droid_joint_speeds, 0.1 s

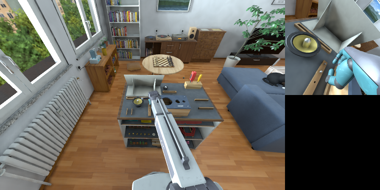R joints -10 82 117 -9 -47 14, 741 112 112, -2 -2 -100, 100 -1 -2, 5, tips 17 30 104, 18 65 105, 7 36 87, -9 31 78, -19 33 71. Torso joints 694. Base. Camera 37 174 879, 73 2 -69, 2 -100 0

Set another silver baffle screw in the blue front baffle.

[-0.01, -0.23, 0.023, -0.04, 0.23, 0.06, 0.94, 0.000, 0.000, 0.000, 0.000, 0.000, 0.000, 0.000, 0.000, 0.000, 0.000, 0.000, 0.000, 0.000, 0.000, 0.000, 0.000, 0.000, 0.000, 0.00]
